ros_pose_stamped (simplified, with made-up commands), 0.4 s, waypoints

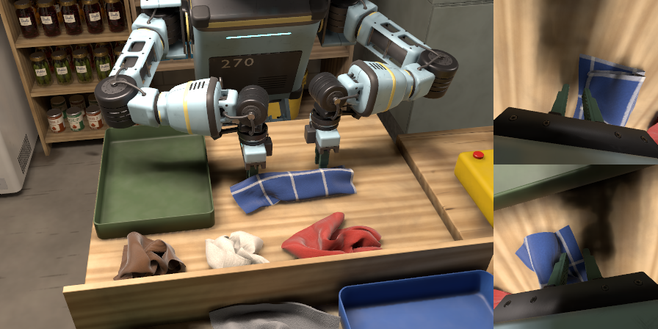R 481 -65 18, 1 -2 -100, -100 0 -1, 28. L 448 115 19, 0 0 -100, 100 0 0, 26. Base. Camera 1441 -201 832, -78 10 -62, 14 99 -1
right_pose: {position: {x: 0.4814, y: -0.0653, z: 0.0184}, orientation: {x: 0.707, y: -0.707, z: 0.009, w: 0.002}}
right_gripper: {position: 0.0278}
left_pose: {position: {x: 0.4479, y: 0.1149, z: 0.0186}, orientation: {x: -0.709, y: -0.705, z: 0.002, w: 0.001}}
left_gripper: {position: 0.0259}
base: {forward: 0.0000, left: 0.0000, turn_left: 0.000}

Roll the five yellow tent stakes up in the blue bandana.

right_pose: {position: {x: 0.4814, y: -0.0646, z: 0.0137}, orientation: {x: 0.708, y: -0.707, z: 0.009, w: 0.000}}
left_pose: {position: {x: 0.4569, y: 0.1150, z: 0.0162}, orientation: {x: -0.706, y: -0.708, z: 0.002, w: 0.000}}
base: {forward: 0.0001, left: -0.0003, turn_left: 0.000}
